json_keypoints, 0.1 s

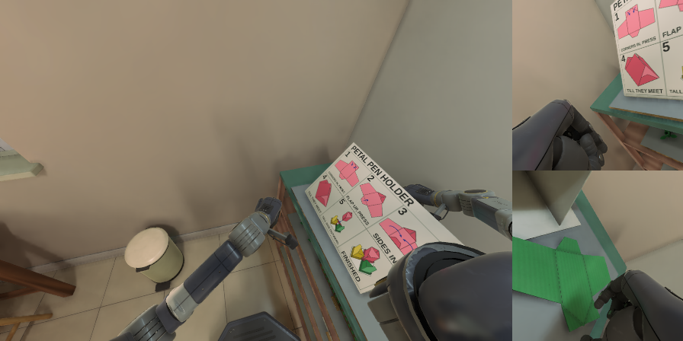R 381 -715 65, 12 -25 -96, 97 23 6, 24, tips 16 19 124, 15 73 125, 6 44 74, -10 40 66, -21 39 59. L 425 -172 114, 22 -26 -94, -77 54 -33, 0, tips 21 -44 80, 17 -48 125, 6 -43 75, -10 -40 66, -22 -39 59. Base. Camera 112 -23 675, 70 -17 -70, -23 -97 0
{"right": {"points": [365.8, -684.1, 180.1, 359.2, -719.8, 63.6, 402.2, -709.4, 66.4], "thumb": [15.5, 18.8, 124.3], "index": [15.4, 72.7, 125.4], "middle": [6.0, 43.6, 74.3], "ring": [-9.8, 40.2, 65.8], "little": [-21.5, 39.0, 59.5]}, "left": {"points": [398.9, -140.3, 226.6, 417.1, -166.7, 110.5, 432.6, -177.5, 117.1], "thumb": [21.2, -44.1, 80.2], "index": [17.4, -48.0, 124.6], "middle": [5.9, -43.4, 74.5], "ring": [-10.2, -40.5, 65.9], "little": [-22.5, -39.2, 59.2]}, "base": [0.0, 0.0, 0.000]}

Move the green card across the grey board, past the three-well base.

{"right": {"points": [366.9, -685.5, 177.8, 359.9, -719.4, 61.2, 399.0, -709.9, 63.0], "thumb": [15.4, 21.8, 124.3], "index": [15.4, 69.7, 125.4], "middle": [6.0, 43.7, 74.3], "ring": [-9.8, 40.3, 65.8], "little": [-21.2, 39.0, 59.5]}, "left": {"points": [398.7, -140.2, 226.6, 416.8, -166.6, 110.5, 432.3, -177.4, 117.1], "thumb": [21.1, -44.2, 80.2], "index": [17.4, -48.3, 125.0], "middle": [5.7, -43.8, 74.4], "ring": [-10.2, -40.5, 65.8]}, "base": [0.1, 0.0, 0.000]}
